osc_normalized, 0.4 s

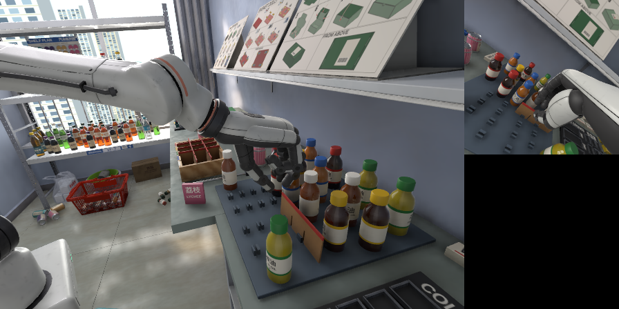R 613 -386 974, 25 -9 -97, 90 -35 26, 13, tips 21 49 176, 33 83 178, 9 83 178, -14 57 94, -30 56 85. Base. Camera 291 -667 1219, 55 74 -39, 78 -63 -8

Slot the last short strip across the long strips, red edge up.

[0.071, -0.263, -0.125, 0.006, -0.003, -0.036, 0.81, 0.000, 0.000, 0.000, 0.000, 0.000, 0.000, 0.000, 0.000, 0.000, 0.000, 0.000, 0.000, 0.000, 0.000, 0.000, 0.000, 0.000, 0.000]
